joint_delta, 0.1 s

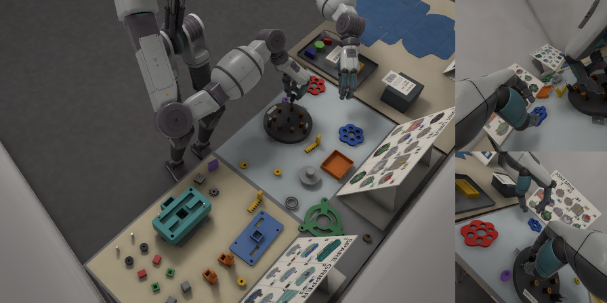R joints 59 19 -80 121 15 -95 66, 482 143 933, 6 -6 -100, 94 34 3, 3, tips 22 41 152, 25 73 155, 9 55 78. L joints 14 58 -17 114 79 -30 -25, 610 269 970, 35 -32 -88, -66 58 -48, 30, tips 21 -33 153, 30 -83 155, 6 -83 155. Torso joints 553. Base. Camera 1150 -829 2249, -40 38 -83, 66 75 3

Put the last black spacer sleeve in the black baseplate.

R493502496492490512500497t501509498i501491497m500500500 L500500500499500500499501t500501500i500500500m500500500 B500500500
